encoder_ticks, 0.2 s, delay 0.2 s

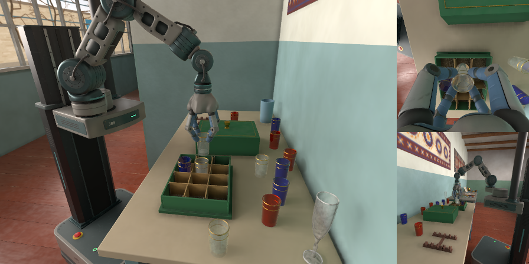R joints 37 -69 31 102 0 47 52, 530 111 158, -1 0 -100, 94 -34 -1, 40, tips 0 -29 157, 29 0 157, 0 31 156, -30 0 157. Torso joints 565. Base. Camera 933 -508 481, -52 76 -39, 83 56 -2
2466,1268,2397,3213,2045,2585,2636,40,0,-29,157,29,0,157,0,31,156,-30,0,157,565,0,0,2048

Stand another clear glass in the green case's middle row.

2467,1269,2407,3215,2049,2569,2631,26,0,-20,154,14,0,152,0,18,152,-15,0,151,565,0,0,2048
